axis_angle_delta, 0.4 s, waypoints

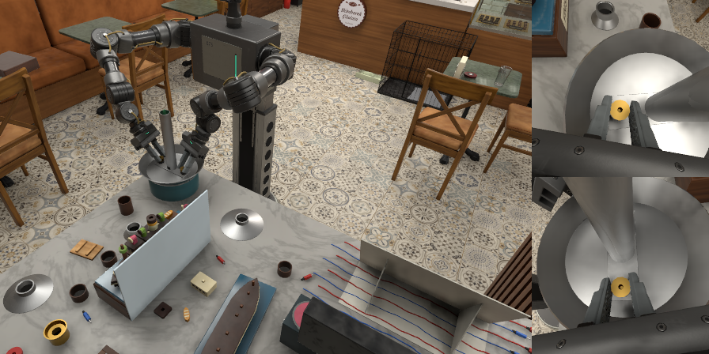R 523 3 125, -13 60 -79, 98 22 1, 24. L 517 122 124, 60 -13 -79, -22 -98 0, 25. Base. Camera 1285 993 1036, -65 -41 -64, -57 82 5

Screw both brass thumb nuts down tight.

right position: 0.0 0.0 0.0; rotation: 0.00 0.01 -1.00 40.9; gripper: 1.4
left position: 0.0 0.1 -0.2; rotation: 0.01 0.02 -1.00 24.5; gripper: 1.4
base: 0.0 0.0 0.0
